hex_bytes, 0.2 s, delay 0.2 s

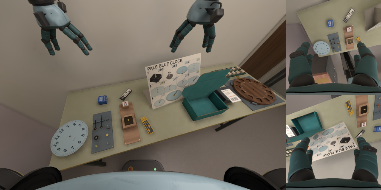R 183 183 380, 0 100 0, -100 0 0, 112, tips 19 -66 131, 19 66 131, -19 66 131, -19 -66 131. L -284 194 378, 0 100 0, 100 0 0, 112, tips 19 66 131, 19 -66 131, -19 -66 131, -19 66 131. Base. Head 0 52. Camera 1462, 0 79 61, 100 0 0

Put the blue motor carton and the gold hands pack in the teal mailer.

7FC80080180080080000080080080080080080080080080080080080080080080080080080000080080080080080080080080080080080080086681D805800800
